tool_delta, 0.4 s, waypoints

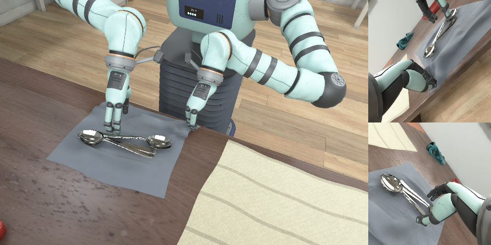R -105 457 466, -1 100 1, -19 0 -98, 51, tips 12 7 105, 18 71 105, 4 71 105. L 68 506 520, 0 100 0, 37 0 93, 0, tips 12 -36 104, 17 -42 106, 4 -43 105. Base. Camera 519, 7 70 71, 100 -9 0

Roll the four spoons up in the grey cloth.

R515520519499501496501t500500500i500499500m500500500 L500500501t502496499i500503499m500500500 B500500500
